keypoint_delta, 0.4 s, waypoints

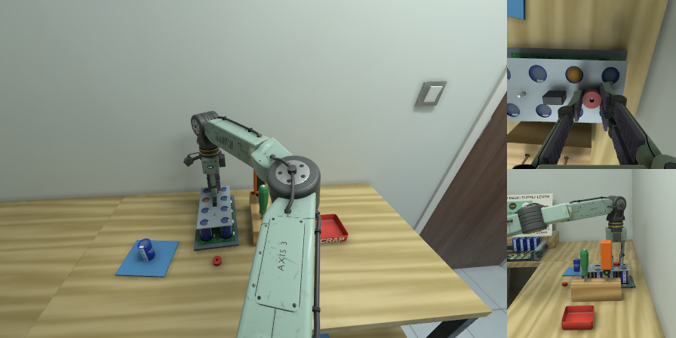R -141 452 598, 0 100 0, -17 0 99, 26. Base. Camera 553, 0 52 85, 100 0 0

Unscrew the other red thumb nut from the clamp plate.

R500500502525500527475500473 B500500500
